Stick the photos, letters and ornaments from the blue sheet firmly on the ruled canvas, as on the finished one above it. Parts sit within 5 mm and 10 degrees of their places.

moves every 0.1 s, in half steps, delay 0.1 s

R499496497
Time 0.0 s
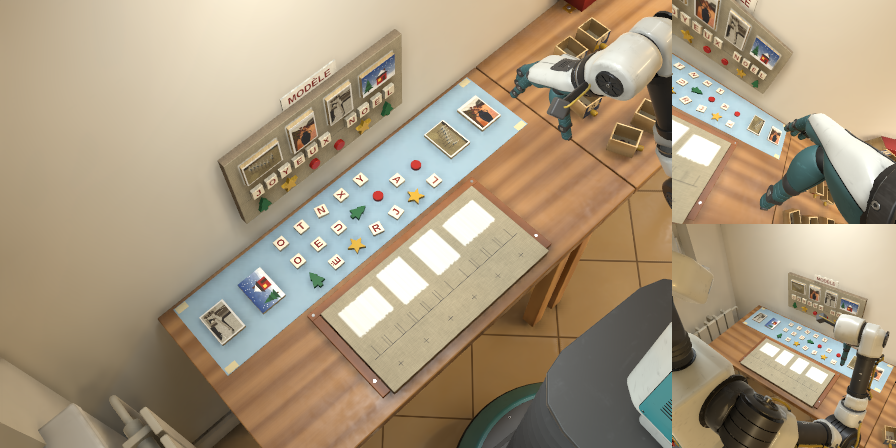C561 R566757439500600500441500580096t515488623i521606624m504606625r487607622l472604602e628770404

Rm500498500
Ri498500500m500481499r500489501l500498501
Ri496500500m500456485r500458494l502476507
Ri495500500m502445462r502437467l506446496
Rm502459456r503449447l507439468
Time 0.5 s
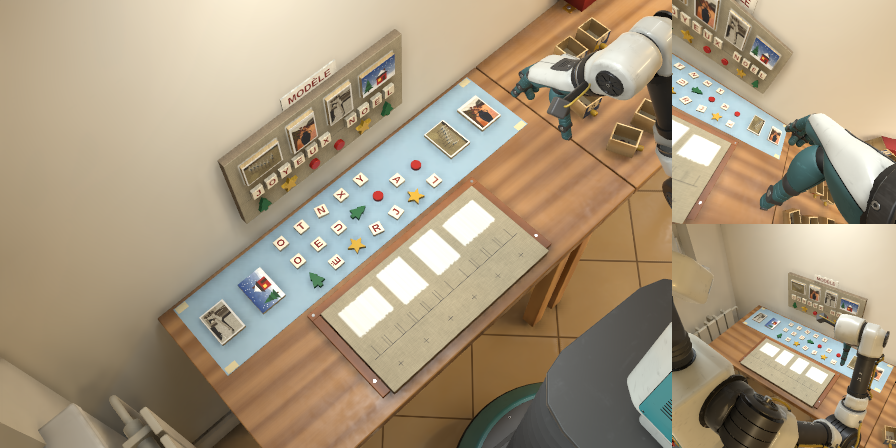C561 R566757439500600500441500580086t515488623i518605624m504572617r487577620l473589608e628769404

Ri498500500m502482469r502476457l505461455
Rl501488464
Rm500499494l500500486
Rm500500495r500500498l501500497
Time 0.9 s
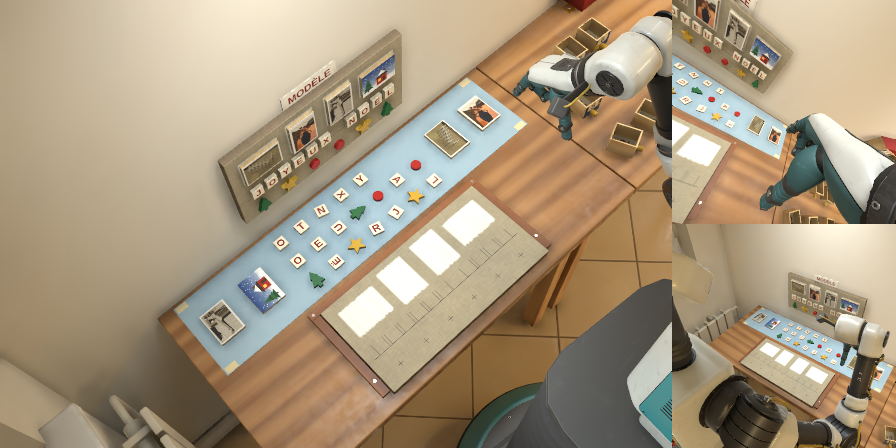C561 R566757439500600500441500580072t515488623i516605624m506544579r490539571l478538564e628769404

Rr501500498l501500498
R496498495499500502500r501500498
R492498493499500506500r500500498
R488500489497500510500l500501499
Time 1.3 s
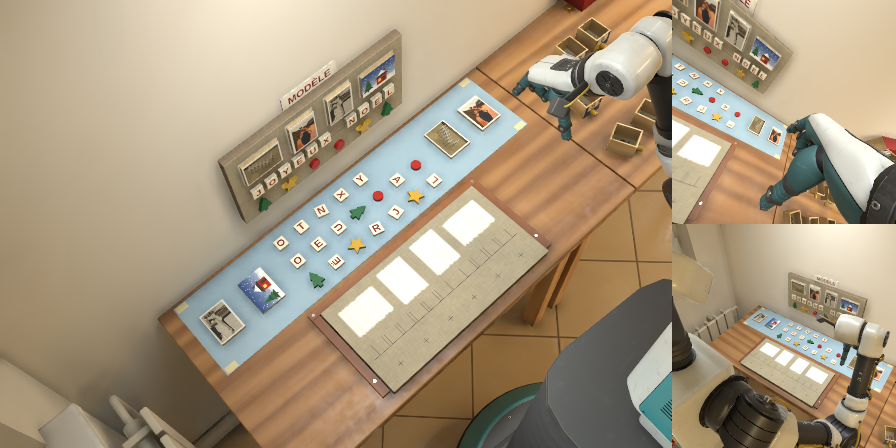C561 R566757439499600499441500580072t515488623i516605624m506544574r491539569l479538561e628769404

R484498487497500514500r500500499
R479498484495498518500r500501499l500501499
R474498481491498520500
R471498477488500526500r500501499
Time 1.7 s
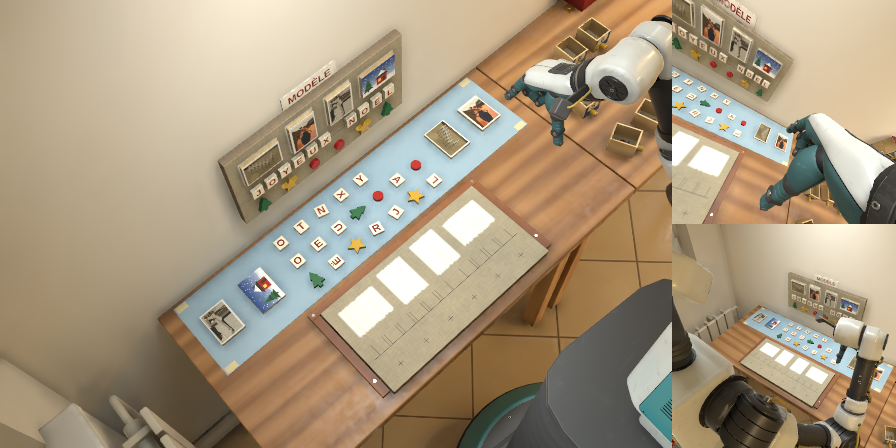C561 R562757437489599496440496580072t515488623i516605624m506544574r490539567l479539560e629771403

R468494471485500531500r500501499
R466492466481500535500
R464486462474500538500
R466482458468502542500
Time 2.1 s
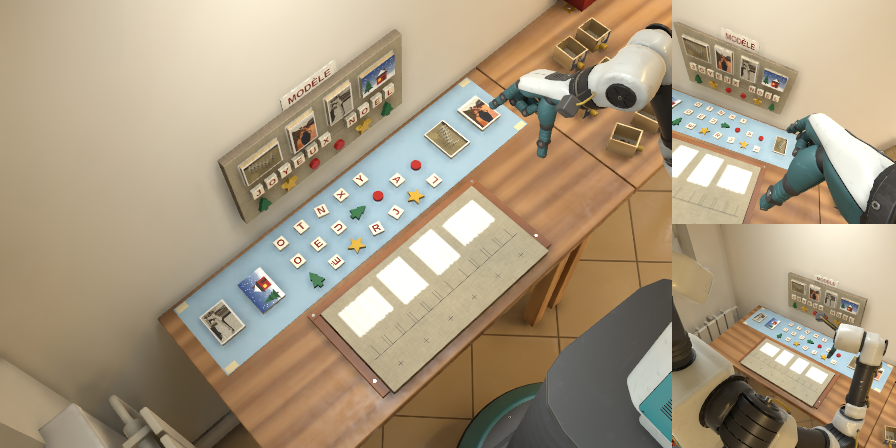C561 R554757431468593485441493581072t515488623i515605624m506544574r490540566l479539560e632773401

R466474454464502544500
R470468451458502548500
R475458450450504550500
R480450453442504552500
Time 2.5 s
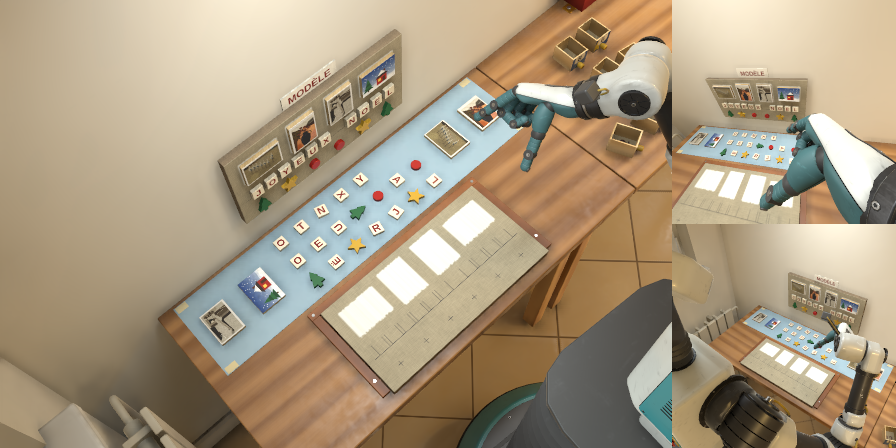C561 R547751421441572463444497583072t515488623i515605624m506544574r490540566l479539560e637775397

R487440457434504553500
R498432467427506554500
R510424478418506553500
R520422493411506554500
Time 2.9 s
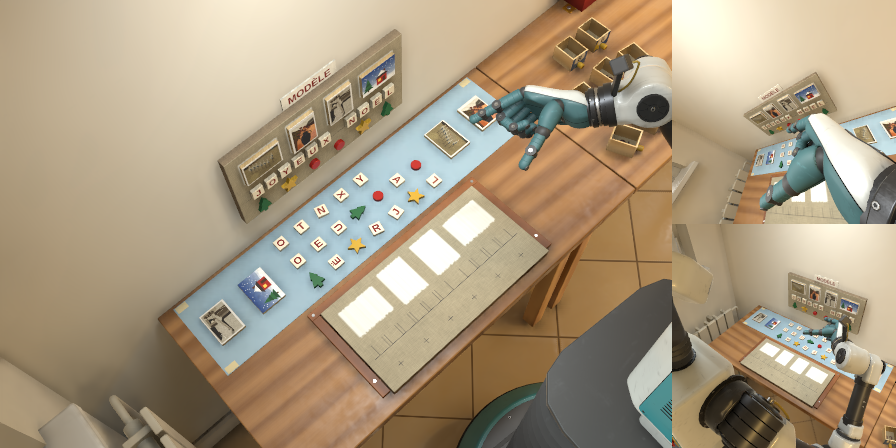C561 R545737413421523443446516582072t515488623i515605624m506544574r490540566l479539560e644778393

R530422512403506552500
R540426531396506552500
R551434553392504552500
R561448572387504552500
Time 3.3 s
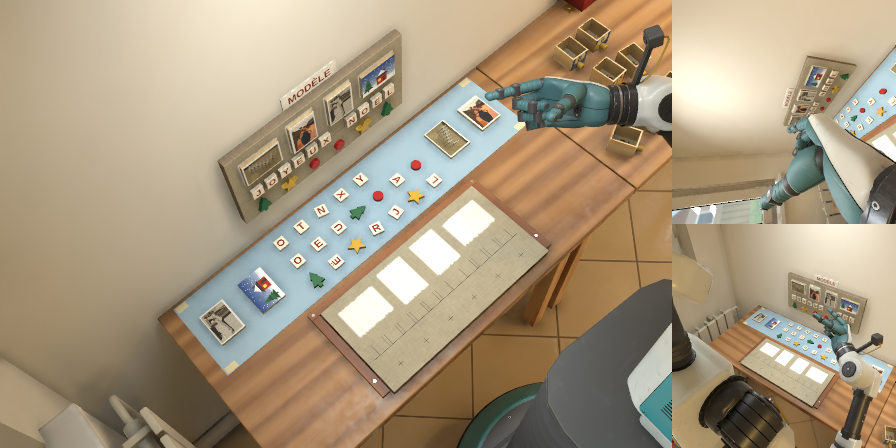C561 R552719417422457454437546563072t515488623i515605624m506544574r490540566l479539560e652779388

R569464590382504554500
R576482599382506554500
R580500603383504555500
R582514600383504559500
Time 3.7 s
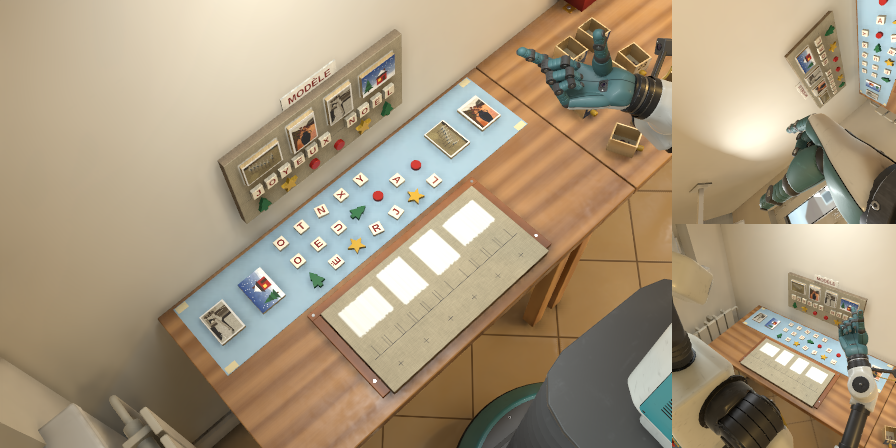C561 R567712438447416511419555522072t515488623i515605624m506544574r490540566l479539560e661780383

R579528593384502562500
R574540582387502561500
R565554568391500561500
R557568554393502562500
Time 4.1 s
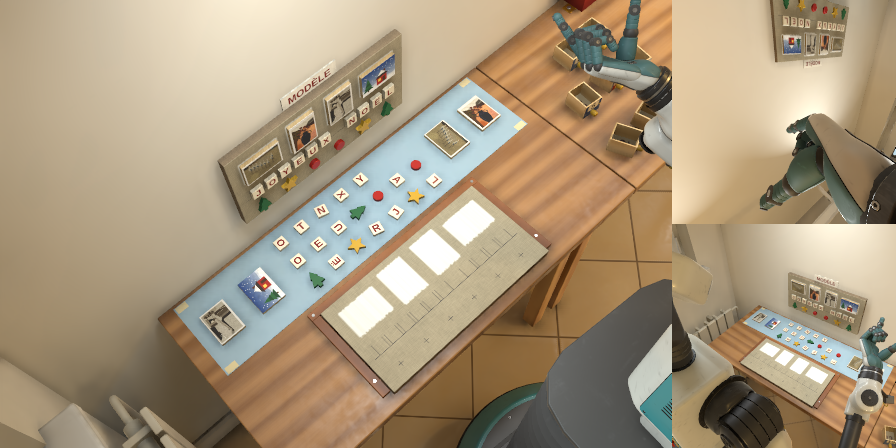C561 R585719459479437574403520491072t515488623i515605624m506544574r490540566l479539560e668779378

R545582543395502559500
R535590533398504553500
R529596525402508549500
R523596517408512543500
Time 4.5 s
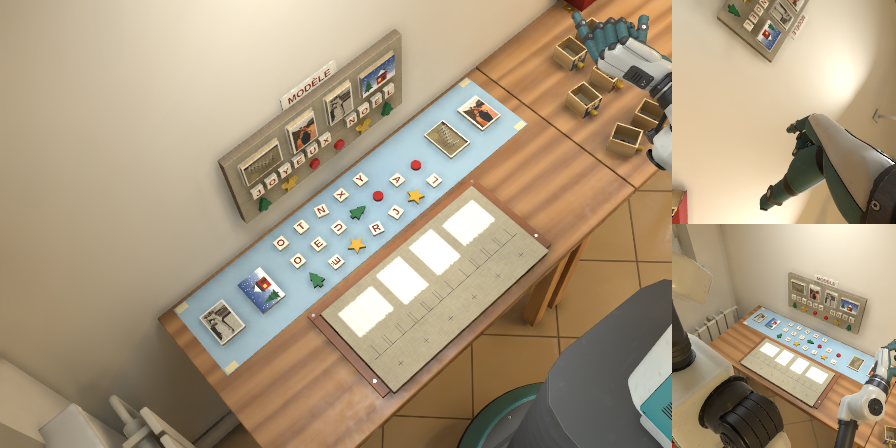C561 R595739469495498600404474494072t515488623i515605624m506544574r490540566l479539560e672778374

R519594511412514536500
R515588506417516530500
R515584501422518526500
R515578494428520522500
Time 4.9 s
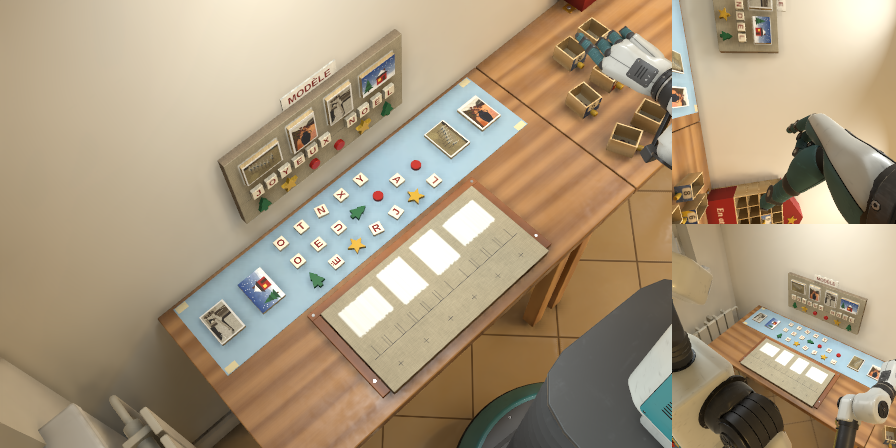C561 R600761471497554584414456526072t515488623i515605624m506544574r490540566l479539560e675777375

R514570487433520518500
R514562483438520514500
R512552477441518511500
R512546474448518508500
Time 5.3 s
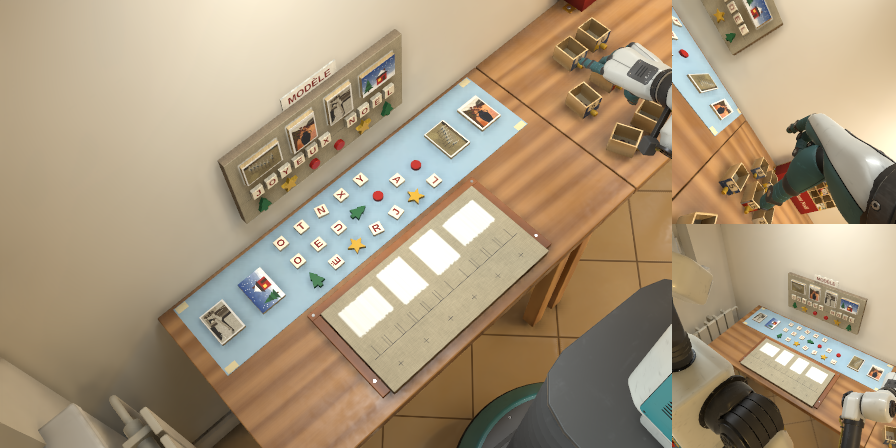C561 R603777467498586552425465556072t515488623i515605624m506544574r490540566l479539560e676774379

R513540473451518505500
R510534474457516504500
R510526474463514500500
R509520475469514499500
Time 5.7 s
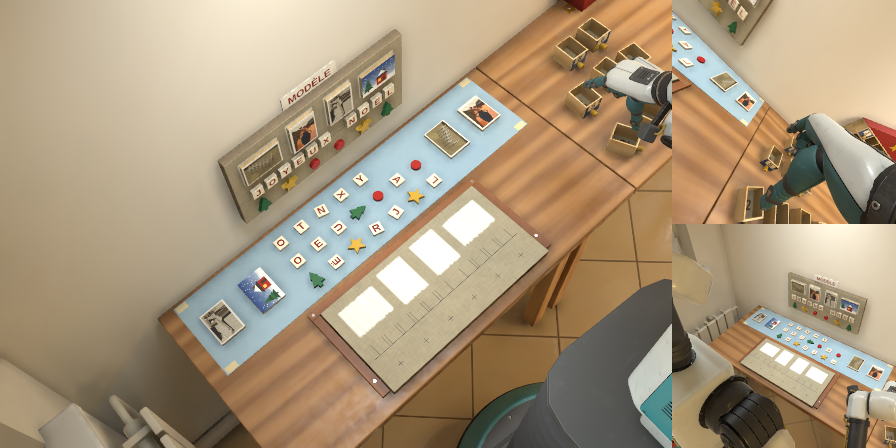C561 R605785461498598522434483573072t515488623i515605624m506544574r490540566l479539560e678771383

R507514479473512499500
R505512482479508500500
R504508484484506500500
R502506488489506499500
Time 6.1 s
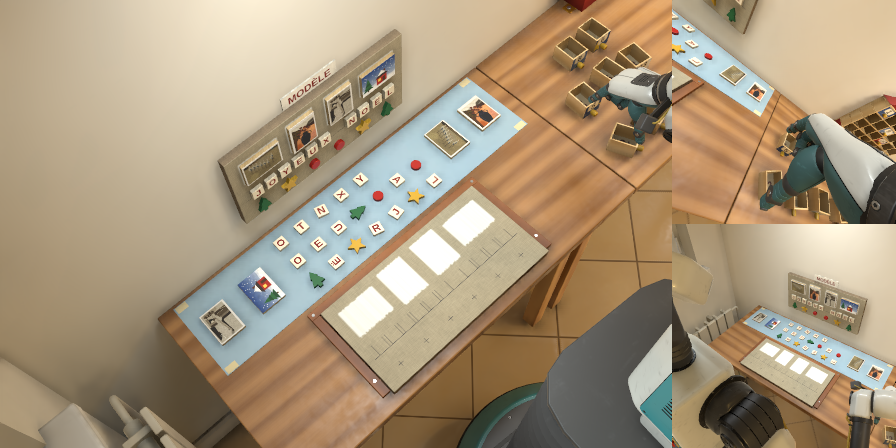C561 R607789456499600504439496579072t515488623i515605624m506544574r490540566l479539560e679769385

R501500494494504499500
hold
hold
hold
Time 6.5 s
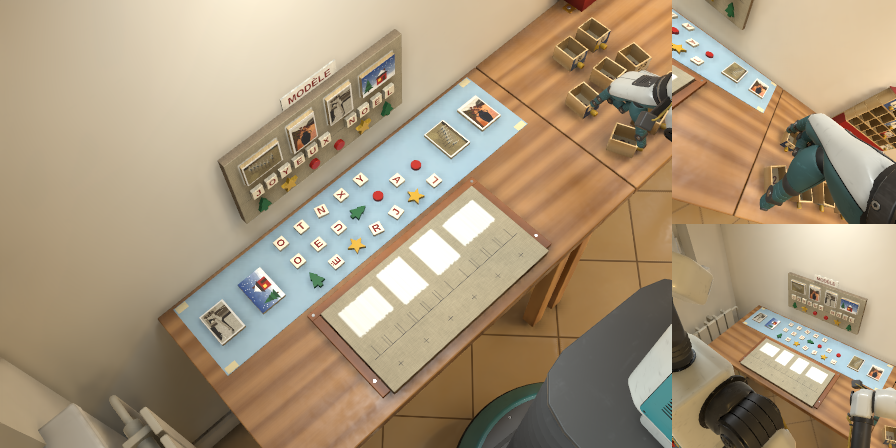C561 R608790455500600500441500581072t515488623i515605624m506544574r490540566l479539560e679769385

hold
R496498498
R496496495
hold
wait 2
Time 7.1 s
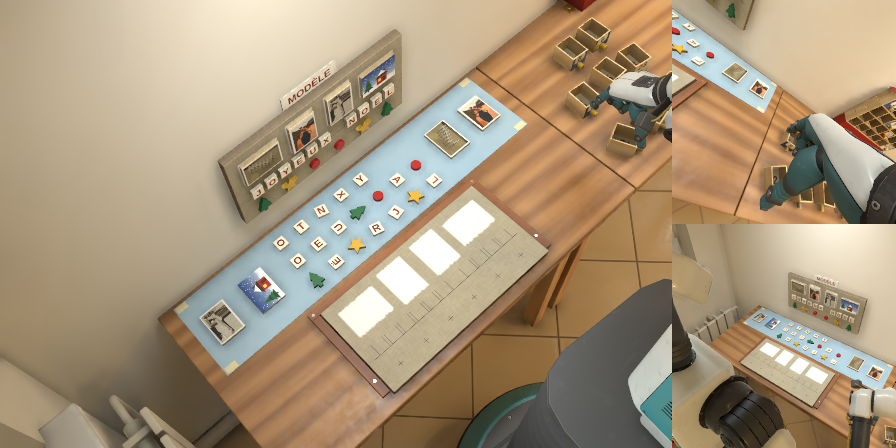C561 R608790455500600500441500581072t515488623i515605624m506544574r490540566l479539560e679769385

B500500502
B500499507
B499498515
B498497524
B498497532
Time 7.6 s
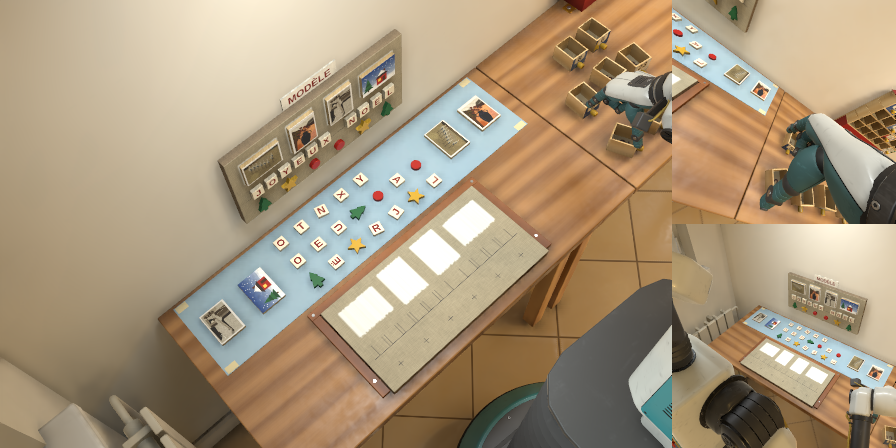C561 R605790455500600500439500580072t515488623i515605624m506544574r490540566l479539560e678769387

R498496499 B497496540
B497495546
B497494553
B497494560
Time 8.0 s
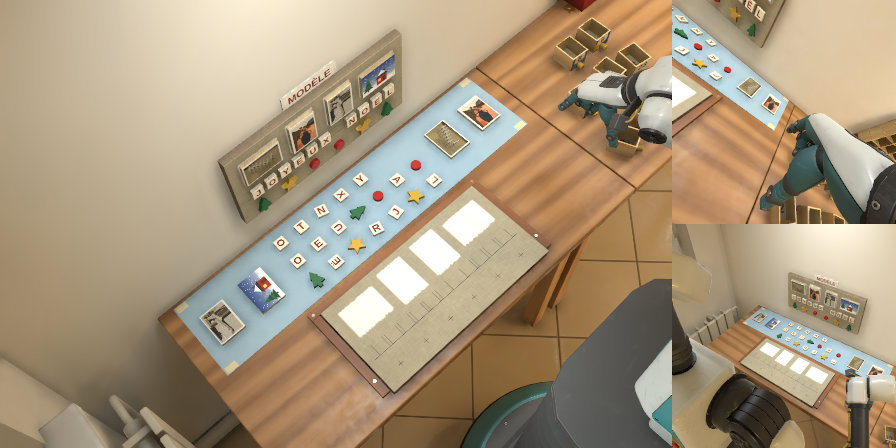C561 R592789455500600500431500572072t515488623i515605624m506544574r490540566l479539560e672769395

B496493567
B495492570
B495492575
B495492579
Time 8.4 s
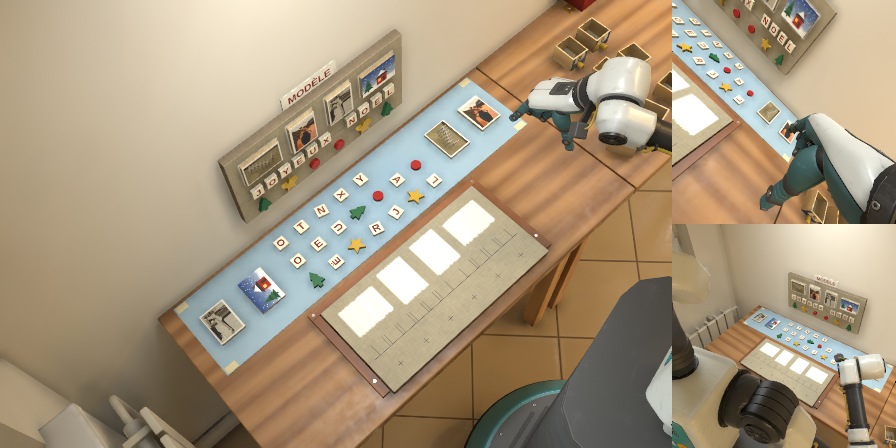C561 R569789451500600500419500558072t515488623i515605624m506544574r490540566l479539560e659769407

B495491581
B495490584
B495490586
B495491585
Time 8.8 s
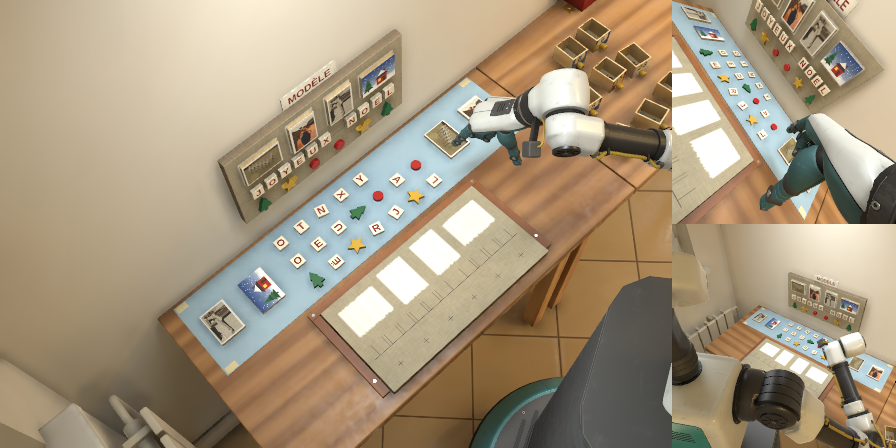C561 R543789440500600500407500537072t515488623i515605624m506544574r490540566l479539560e640769419

B495491585
B495491586
B495491583
B495491581
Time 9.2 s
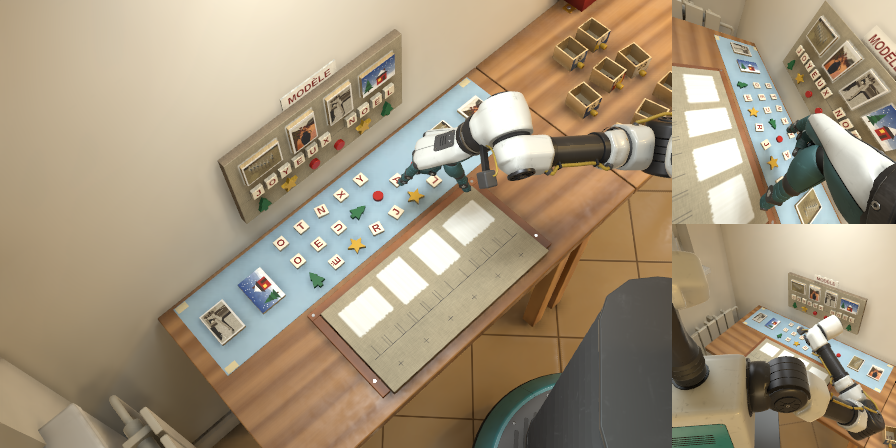C561 R518789423500600500401500513072t515488623i515605624m506544574r490540566l479539560e618769426

B495491577
B496492573
B496493567
B496493563
